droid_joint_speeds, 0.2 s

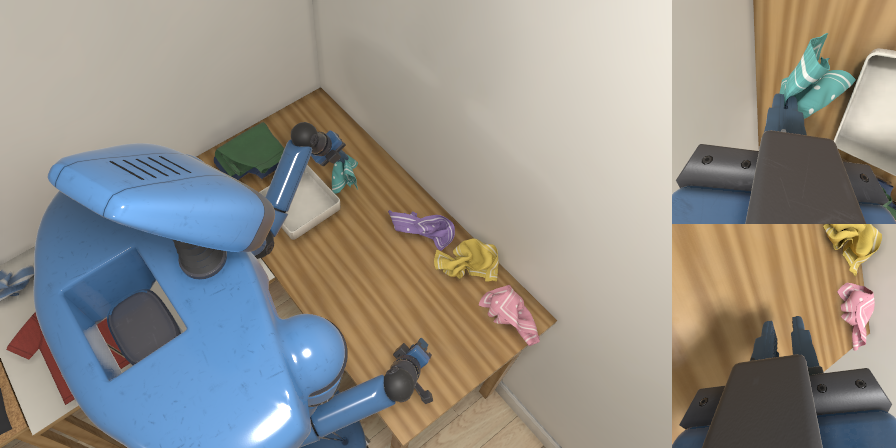R joints 16 -27 126 33 -65 -111, 404 -193 892, 64 33 -70, 76 -11 64, 20. L joints 25 17 105 14 -91 -117, 591 392 988, 54 -1 -84, -83 11 -54, 2. Torso joints 713. Base. Camera -26 -515 2378, 28 44 -85, 80 -60 -5

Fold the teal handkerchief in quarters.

[0.01, 0.00, 0.00, 0.01, 0.00, -0.01, 0.78, 0.31, -0.08, -0.14, 0.20, 0.36, 0.07, 0.95, 0.000, 0.000, 0.000, 0.00]
